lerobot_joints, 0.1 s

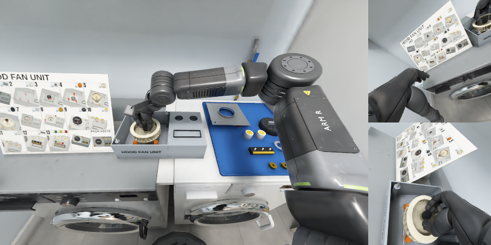R joints 119 28 -107 102 81 -52 46, 531 -20 90, 0 -1 -100, 83 56 0, 26, tips 15 27 124, 24 68 126, 6 67 125, -10 41 61, -22 41 55. L joints 124 100 -75 124 97 -92 20, 331 421 204, 0 0 -100, -100 9 0, 96, tips 15 12 123, 21 -106 124, 4 -106 125, -13 -107 122, -28 -104 102. Torso joints 204. Base. Head -20 35. Camera 142 -29 445, 69 -28 -67, -34 -94 5
{"right_j1.pos": 119.4, "right_j2.pos": 28.4, "right_j3.pos": -107.1, "right_j4.pos": 101.9, "right_j5.pos": 80.9, "right_j6.pos": -52.2, "right_j7.pos": 46.4, "right_grip.pos": 27, "right_thumb_x.pos": 15.3, "right_thumb_y.pos": 26.8, "right_thumb_z.pos": 124.1, "right_index_x.pos": 24.1, "right_index_y.pos": 67.6, "right_index_z.pos": 125.6, "right_middle_x.pos": 6.0, "right_middle_y.pos": 67.0, "right_middle_z.pos": 124.6, "right_ring_x.pos": -9.8, "right_ring_y.pos": 41.3, "right_ring_z.pos": 61.1, "right_little_x.pos": -21.9, "right_little_y.pos": 40.6, "right_little_z.pos": 55.3, "left_j1.pos": 124.4, "left_j2.pos": 100.0, "left_j3.pos": -74.9, "left_j4.pos": 123.6, "left_j5.pos": 97.2, "left_j6.pos": -91.9, "left_j7.pos": 19.9, "left_grip.pos": 100, "left_thumb_x.pos": 15.1, "left_thumb_y.pos": 12.0, "left_thumb_z.pos": 123.1, "left_index_x.pos": 21.1, "left_index_y.pos": -105.7, "left_index_z.pos": 124.2, "left_middle_x.pos": 4.0, "left_middle_y.pos": -106.2, "left_middle_z.pos": 125.3, "left_ring_x.pos": -12.5, "left_ring_y.pos": -106.9, "left_ring_z.pos": 121.5, "left_little_x.pos": -28.1, "left_little_y.pos": -104.4, "left_little_z.pos": 102.2, "t1.pos": 203.6, "forward.pos": 0.0, "left.pos": 0.0, "turn_left.pos": 0.0, "pan.pos": -20.1, "tilt.pos": 35.0}

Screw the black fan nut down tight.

{"right_j1.pos": 113.3, "right_j2.pos": 31.2, "right_j3.pos": -100.9, "right_j4.pos": 95.6, "right_j5.pos": 97.5, "right_j6.pos": -49.5, "right_j7.pos": 9.2, "right_grip.pos": 26, "right_thumb_x.pos": 15.1, "right_thumb_y.pos": 26.9, "right_thumb_z.pos": 124.0, "right_index_x.pos": 24.0, "right_index_y.pos": 68.2, "right_index_z.pos": 125.6, "right_middle_x.pos": 6.0, "right_middle_y.pos": 67.0, "right_middle_z.pos": 124.6, "right_ring_x.pos": -9.8, "right_ring_y.pos": 41.7, "right_ring_z.pos": 60.8, "right_little_x.pos": -21.7, "right_little_y.pos": 40.7, "right_little_z.pos": 54.9, "left_j1.pos": 124.4, "left_j2.pos": 100.0, "left_j3.pos": -74.9, "left_j4.pos": 123.6, "left_j5.pos": 97.2, "left_j6.pos": -91.9, "left_j7.pos": 19.9, "left_grip.pos": 100, "left_thumb_x.pos": 15.1, "left_thumb_y.pos": 12.0, "left_thumb_z.pos": 123.1, "left_index_x.pos": 21.1, "left_index_y.pos": -105.6, "left_index_z.pos": 124.2, "left_middle_x.pos": 4.0, "left_middle_y.pos": -106.2, "left_middle_z.pos": 125.3, "left_ring_x.pos": -12.5, "left_ring_y.pos": -106.9, "left_ring_z.pos": 121.5, "left_little_x.pos": -28.1, "left_little_y.pos": -104.4, "left_little_z.pos": 102.2, "t1.pos": 203.5, "forward.pos": 0.0, "left.pos": -0.1, "turn_left.pos": 0.0, "pan.pos": -20.0, "tilt.pos": 35.0}
